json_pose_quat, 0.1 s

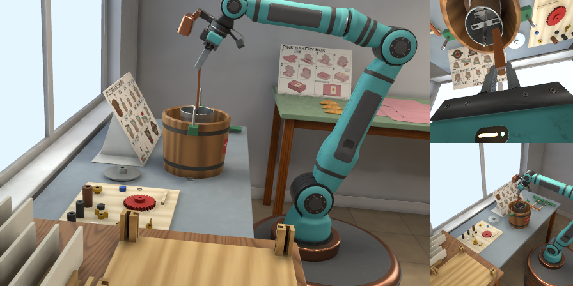R 498 79 386, 44 6 -90, -14 99 -1, 21. Base. Camera 168 1664 645, 15 -94 -31, -98 -18 8
{"arm": {"position": [0.498, 0.079, 0.386], "rotation": [0.225, -0.071, 0.972, 0.013], "gripper": 0.021}, "base": [0.000, 0.000, 0.000]}

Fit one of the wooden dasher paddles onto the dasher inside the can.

{"arm": {"position": [0.498, 0.080, 0.368], "rotation": [0.228, -0.070, 0.971, 0.016], "gripper": 0.012}}
